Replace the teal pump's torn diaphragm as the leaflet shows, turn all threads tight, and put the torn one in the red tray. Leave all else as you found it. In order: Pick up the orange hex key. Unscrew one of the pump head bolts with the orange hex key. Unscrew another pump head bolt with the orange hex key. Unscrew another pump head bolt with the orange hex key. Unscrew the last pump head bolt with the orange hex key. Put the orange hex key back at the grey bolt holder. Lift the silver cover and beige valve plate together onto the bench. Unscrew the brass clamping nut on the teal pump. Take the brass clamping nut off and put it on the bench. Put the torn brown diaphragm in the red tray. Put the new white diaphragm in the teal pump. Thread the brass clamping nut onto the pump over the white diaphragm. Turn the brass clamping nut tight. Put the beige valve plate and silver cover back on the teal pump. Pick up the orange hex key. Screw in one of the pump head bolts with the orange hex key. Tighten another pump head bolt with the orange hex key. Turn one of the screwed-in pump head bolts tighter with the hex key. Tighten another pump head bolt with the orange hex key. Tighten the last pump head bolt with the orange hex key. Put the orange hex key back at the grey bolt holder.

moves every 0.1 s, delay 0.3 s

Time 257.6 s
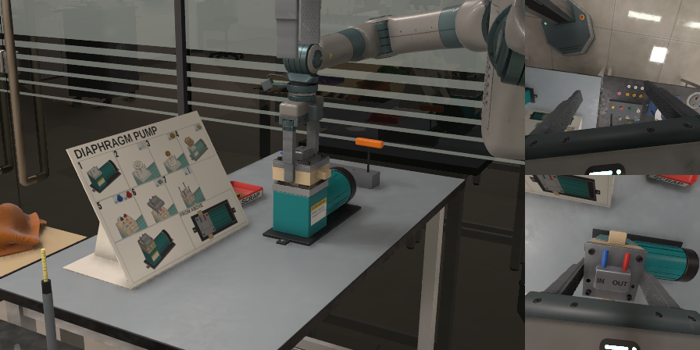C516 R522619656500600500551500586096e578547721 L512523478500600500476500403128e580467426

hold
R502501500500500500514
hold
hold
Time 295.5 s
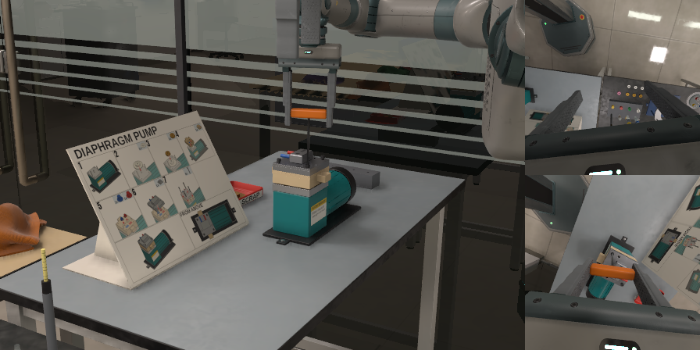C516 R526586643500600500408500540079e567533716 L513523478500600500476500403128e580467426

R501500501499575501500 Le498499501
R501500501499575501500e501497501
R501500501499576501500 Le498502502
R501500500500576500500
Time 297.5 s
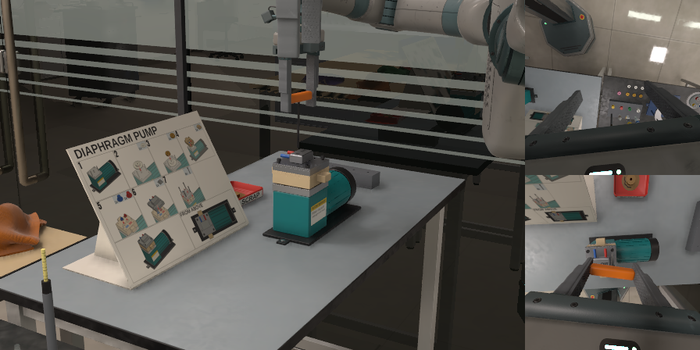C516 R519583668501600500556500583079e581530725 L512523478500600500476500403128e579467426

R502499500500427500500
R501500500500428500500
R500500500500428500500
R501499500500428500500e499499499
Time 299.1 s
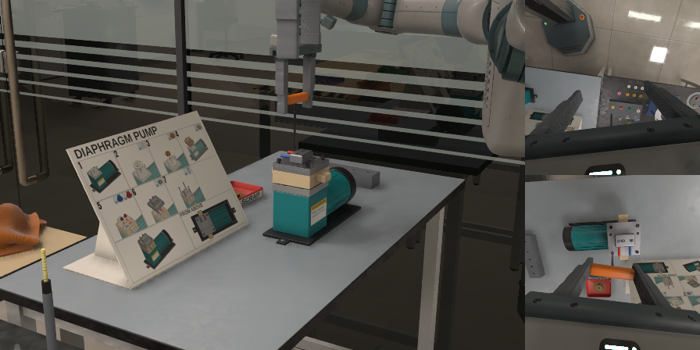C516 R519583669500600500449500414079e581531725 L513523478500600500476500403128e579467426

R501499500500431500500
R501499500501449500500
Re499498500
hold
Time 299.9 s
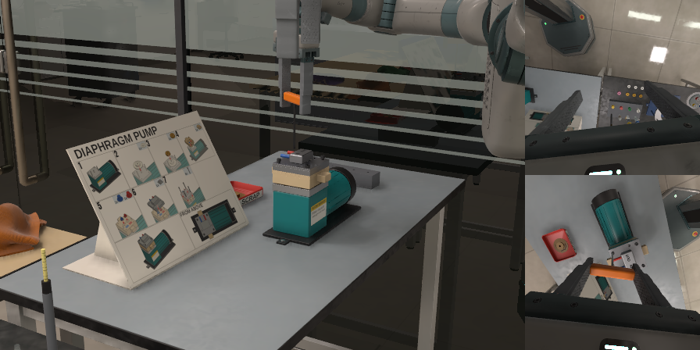C516 R519583668500600501549501413079e581532724 L513523478500600500476500403128e579467426

R502501500
R502502500
R502505500
R502507500
R501506500
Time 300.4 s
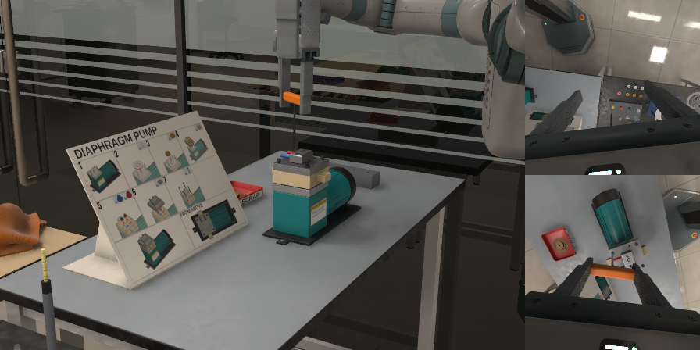C516 R519583668500600500549500413079e581532724 L513523478500600500476500403128e579467426

hold
hold
hold
hold
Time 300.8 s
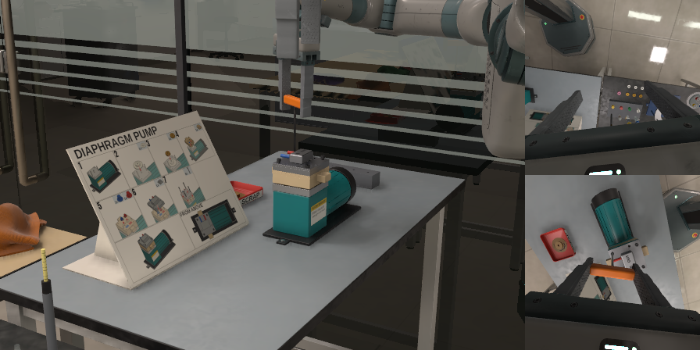C516 R519585668500600500549500413079e581533724 L513523478500600500476500403128e579467426

R501500500500523501500
R501500500500545501500e501497501
R501500501500564501500
R501500501499571500500
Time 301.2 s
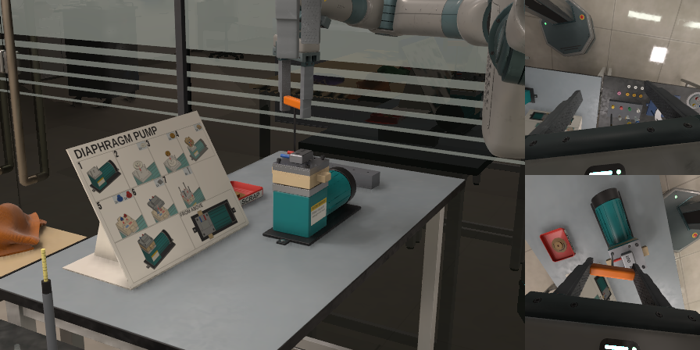C516 R519585668500600500546500411079e581533724 L513523478500600500476500403128e579467426

R501500501499573500500
R501500501499574500500
R501500500500574500500
R501500500500574500500
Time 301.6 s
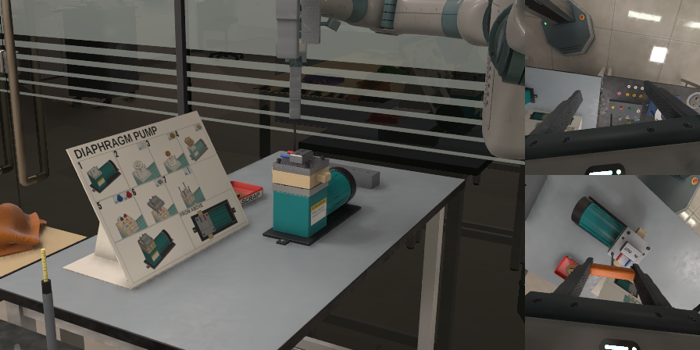C516 R519585668500600500475500403079e581532725 L513523478500600500476500403128e579467426

R501500500500574500500e498499499
R502500500500574501500
R502500500500574501500
R502500500500574501500
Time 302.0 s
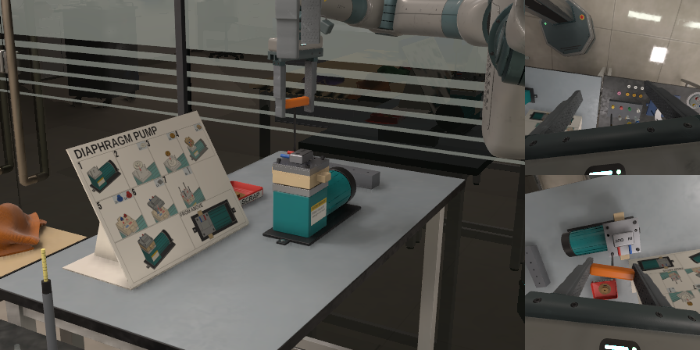C516 R519585669500600500412500452079e581533724 L513523478500600500476500403128e579467426

R501500500499574500500
R501500500499574500500e500499500
R501500500499574500500
R501500500500574501500
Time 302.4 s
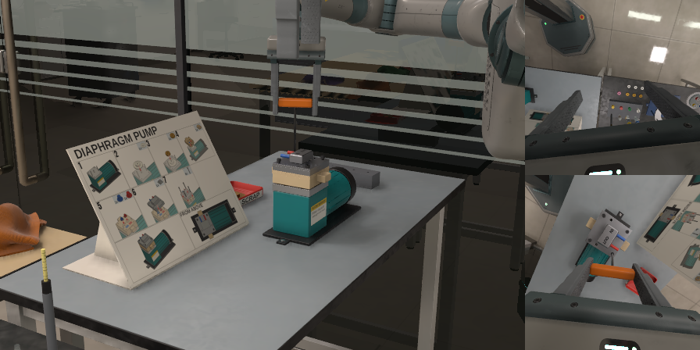C516 R519585668500600501405499531079e581533725 L513523478500600500476500403128e579467426

R501500500500574501500
R501500500500574501500
R501500500499574500500e501499501
R501500500499574500500
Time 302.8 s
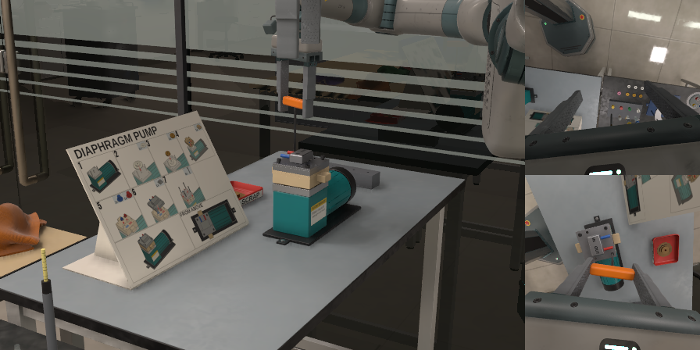C516 R519585668500600501458499591079e581532725 L513523478500600500476500403128e579467426

R501500500499574501500
R501500500500574501500
R501500500500574501500
R501500500500574500500
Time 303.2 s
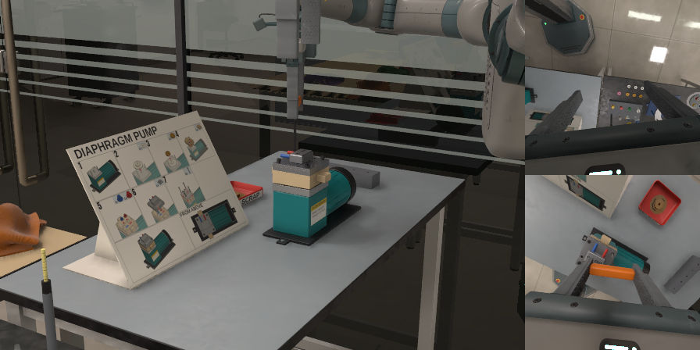C516 R519585669500600500537500593079e581532725 L513523478500600500476500403128e579467426

R501500500500574500500e498499499
R501500500499574500500
R501500500500574500500
R501500500500570501500
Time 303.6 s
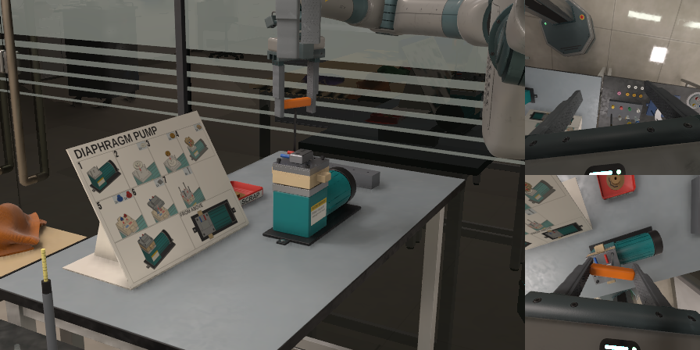C516 R519585668500600500593500537079e581533725 L513523478500600500476500403128e579467426

R501497500500551500500
R501494500500525500500
R501493501500489500500
R501494500500458500500e499496500
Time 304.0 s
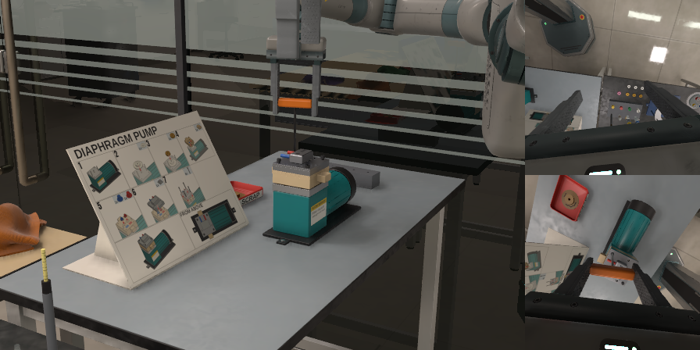C516 R519585668500600501593501463079e581532725 L513523478500600500476500403128e579467426

R502497500500438500500e500497500
R502499500500429500500
R501499500500427500500
R501500501500426501500
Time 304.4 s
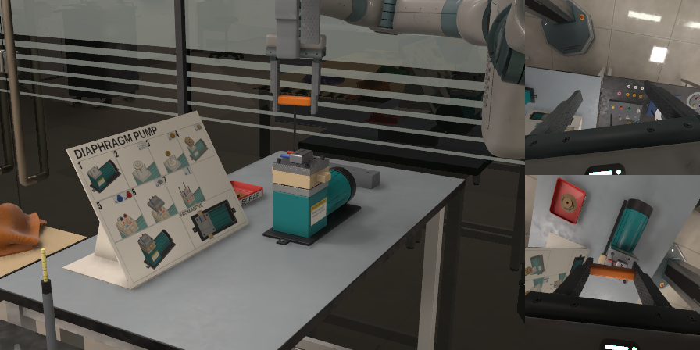C516 R519584668500600500599500490079e581532725 L513523478500600500476500403128e579467426

R501499500500426501500
R502499500500426500500
R502499500501426500500
R501499500501426500500e499500500
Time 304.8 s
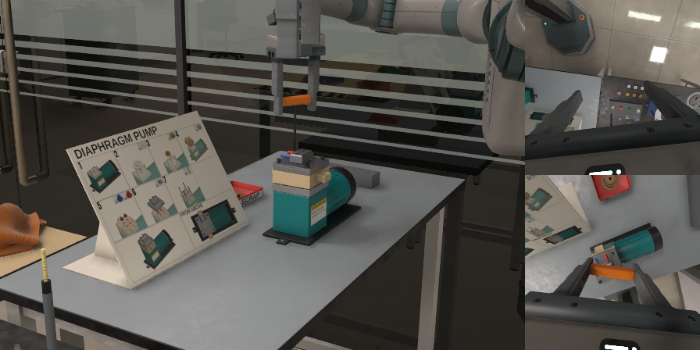C516 R519584668500600500576500565079e581532725 L512523478500600500476500403128e579466426

R501499500500425500500
R501499500500425500500
R501499501500425500500
R501499501500426500500
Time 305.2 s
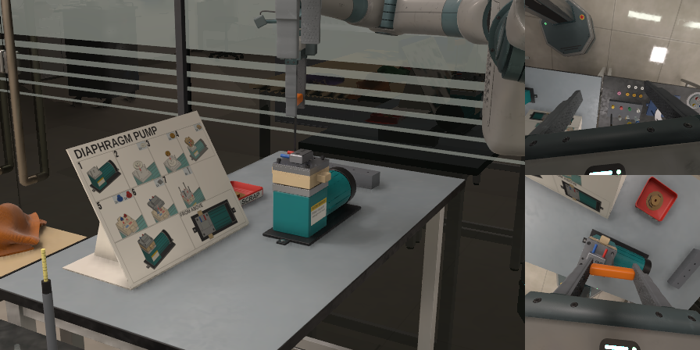C516 R519584668499600501505499600079e581532725 L513523478500600500476500403128e579466426

R501499501500426500500e498499499
R501499500500426500500
R501499500500425500500
R501499500500425500500
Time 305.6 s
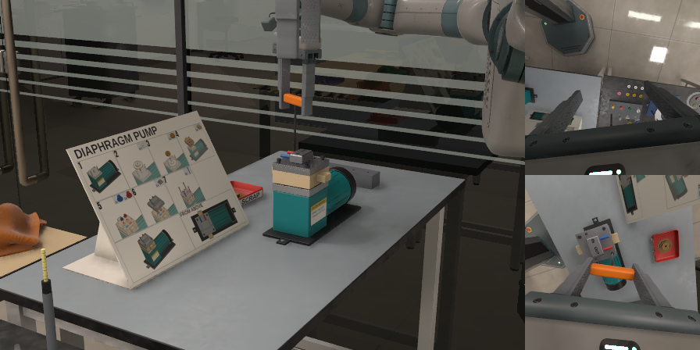C516 R519584669500600500430500572079e581533725 L513523478500600500476500403128e579467426

R501499500501425500500e499499499
R501499500501425500500 Le498498501
R501499500501425500500e499498499
R501500500500426500500 Le498502502
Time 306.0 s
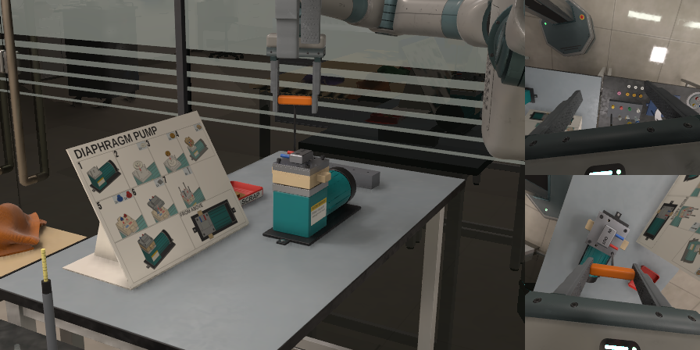C516 R519584669500600500400500497079e581533725 L513523478500600500476500403128e579467426

R501498500500426500500e498498499
R501500500500426500500
R501498500501425500500
R502499500501429500500
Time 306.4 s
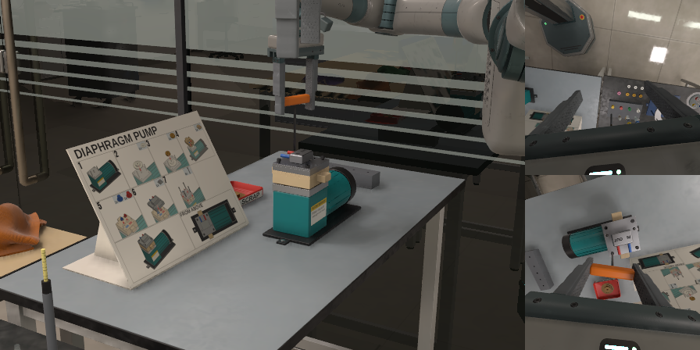C516 R519584668500600500434500425079e581533724 L513523478500600500476500403128e579467426

R502501500500448500500
R501503500500470500500
R501504500
R501504500
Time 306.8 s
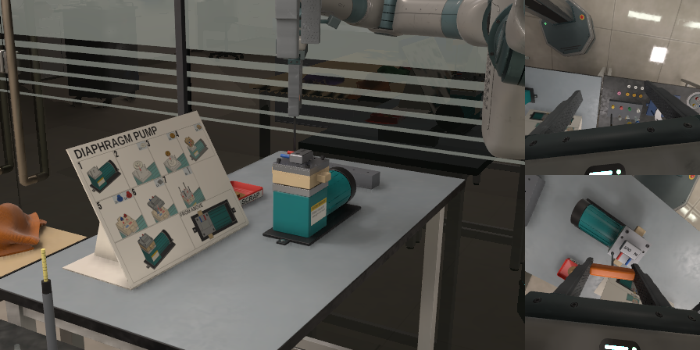C516 R519584668500600500505500400079e581533724 L513523478500600500476500403128e579467426

R501503500
hold
hold
R501500500500523500500
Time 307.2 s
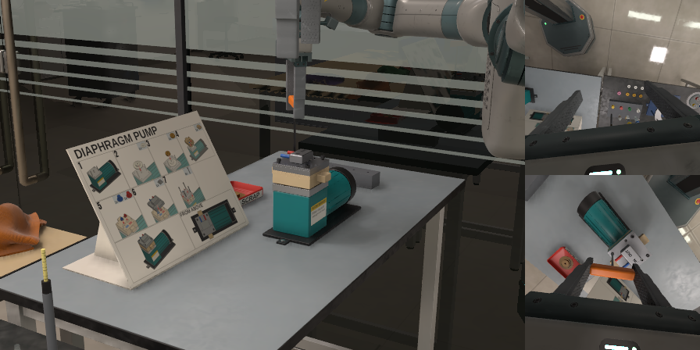C516 R519585668500600500515500401079e581534724 L513523478500600500476500403128e579467426

R501500500500546500500e499497500
R501500501500565500500
R501500501499571501500
R502500501499573501500
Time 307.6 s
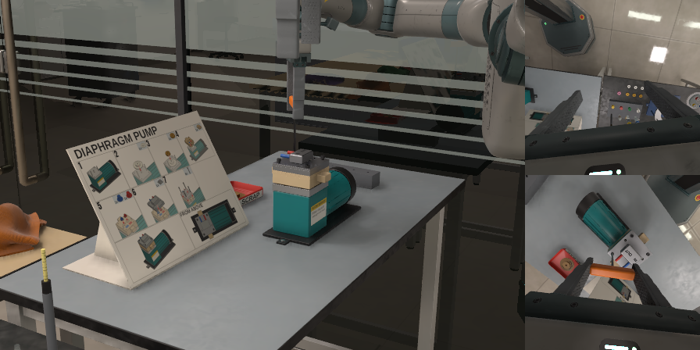C516 R519585668500600501497501400079e581534724 L513523478500600500476500403128e579467426

R502500501500574501500
R501500500500575500500
R501500500500575500500
R501500500499575500500e499499500
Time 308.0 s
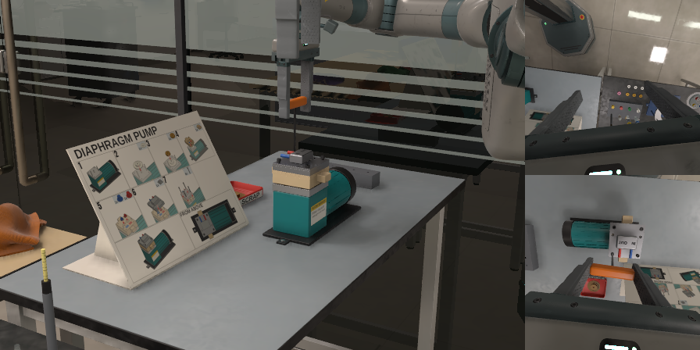C516 R519585669499600500427500432079e581533725 L513523478500600500476500403128e579467426

R501500500499575500500 Le498497500
R502500500499574501500e501499500
R502500500500574501500
R502500500500574501500
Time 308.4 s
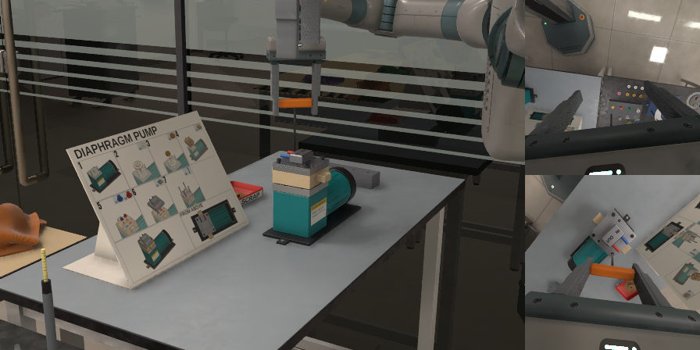C516 R519585669500600500400500508079e581533725 L513523478500600500476500403128e580468427

R501500500499575500500
R501500500499575500500
R501500500499575500500e500500500
R501500500499574500500
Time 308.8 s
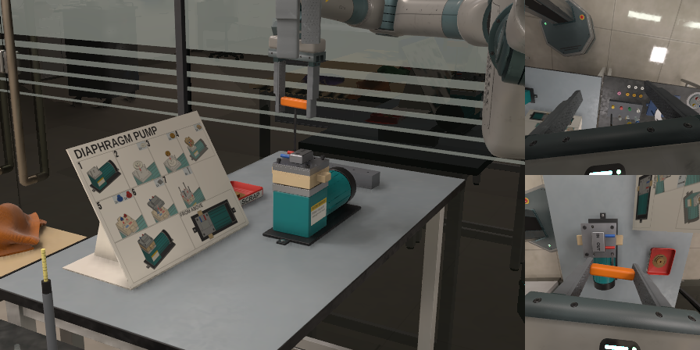C516 R519585669499600500438499578079e581534725 L513523478500600500476500403128e579467426

R501500500500574500500
R501500500500574500500
R501500500500575500500e499498500
R501500500500575500500
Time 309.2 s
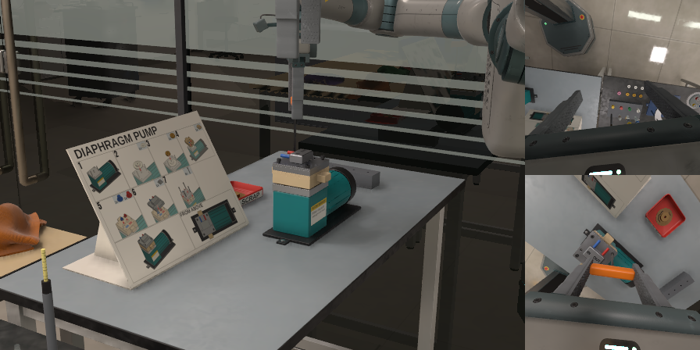C516 R519585669500600500515500599079e581534725 L513523478500600500476500403128e579466426

R501500500500575501500
R501500500500575501500
R501500500500574501500
R501500500499574500500
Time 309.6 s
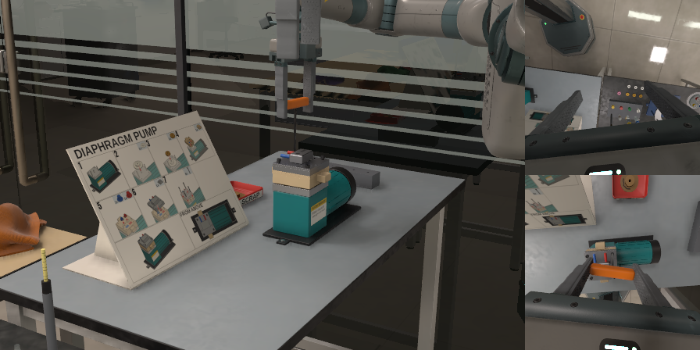C516 R519585668500600500583500556079e581533725 L513523478500600500476500403128e579467426

R501500500499571500500
R501497500499552500500
R501494500500526500500
R501493500500489500500e499494500
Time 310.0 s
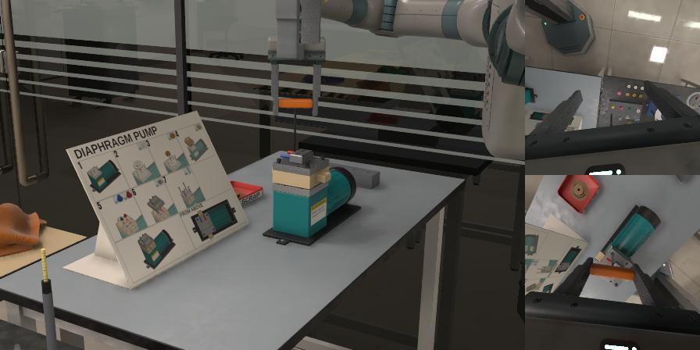C516 R519585668500600500598500478079e581534725 L513523478500600500476500403128e580467426

R501494500500459500500
R502497500500438500500
R502499500500429500500
R501499501500427501500
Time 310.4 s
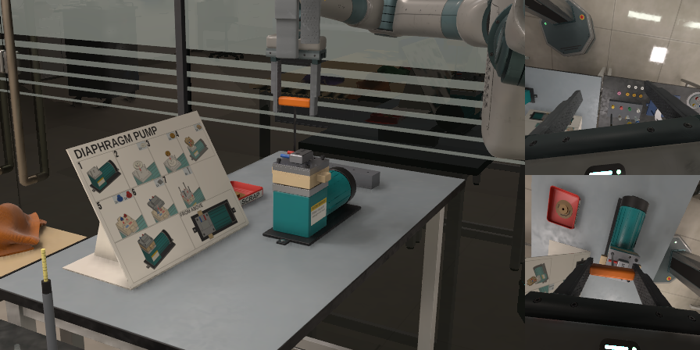C516 R519584668500600500596500472079e581533725 L513523478500600500476500403128e580467426

R501499500500426501500
R501499500501426501500e500500500
R501499500501426501500
R501499500501426500500
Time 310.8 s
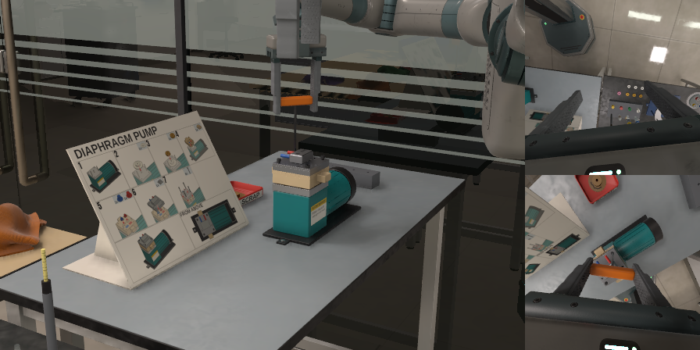C516 R519584668500600500588500548079e581533725 L512523478500600500476500403128e579467426

R501499500500426500500
R501499500500425500500
R501499501500425500500e501499501
R501499501500425500500
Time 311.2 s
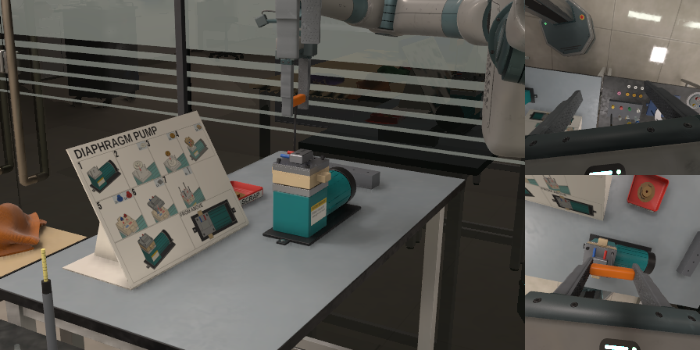C516 R519584668500600500525500597079e581533724 L513523478500600500476500403128e579466426

R501499501500426500500
R501499500500426500500
R501499500501425500500
R501499500501425500500
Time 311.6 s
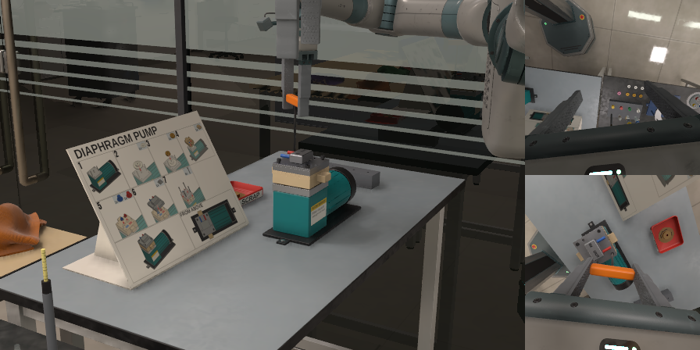C516 R519584669500600500446500584079e581533725 L513523478500600500476500403128e579467426

R501499500501425500500e499498500
R502499500500426500500
R502499500500426500500
R501499500500425500500
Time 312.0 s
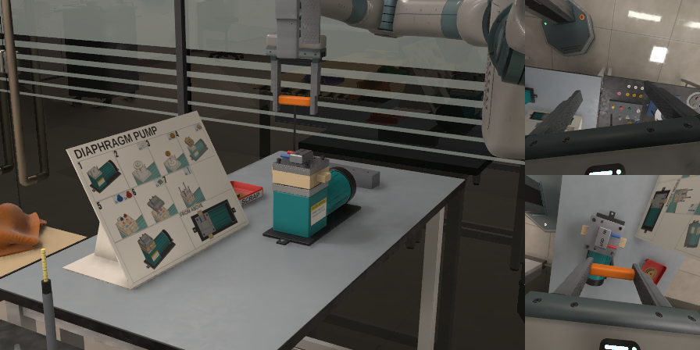C516 R519584669500600500402500517079e581534724 L513523478500600500476500403128e579467426

R501499500500425500500
R501499500501425500500
R501499500501426500500
R501499500501425500500e499498500
